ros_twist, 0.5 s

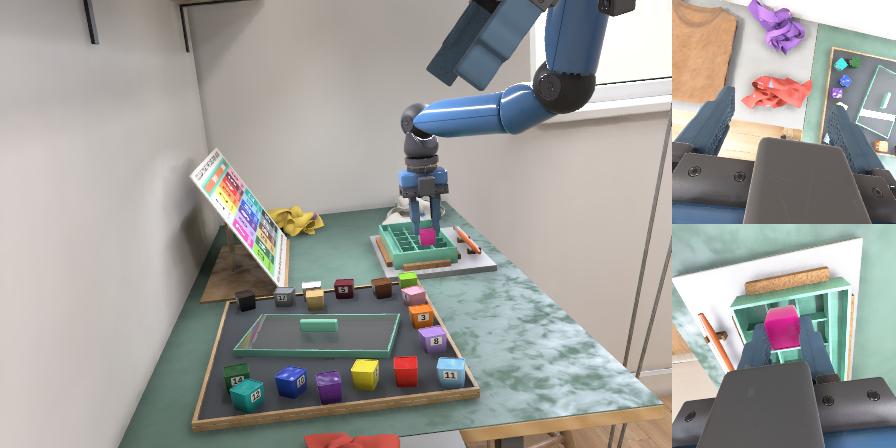R 252 -553 94, 0 0 -100, 98 -21 0, 31. L 495 132 438, 63 -13 -77, -20 -98 0, 94. Camera 750 650 457, -24 -94 -25, -96 27 -10

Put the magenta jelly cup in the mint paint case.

right_twist: {linear: {x: -0.003, y: 0.000, z: -0.037}, angular: {x: -0.02, y: 0.00, z: 0.00}}
right_gripper: {position: 0.022}
left_twist: {linear: {x: 0.000, y: 0.000, z: 0.000}, angular: {x: 0.00, y: 0.00, z: 0.00}}
left_gripper: {position: 0.094}
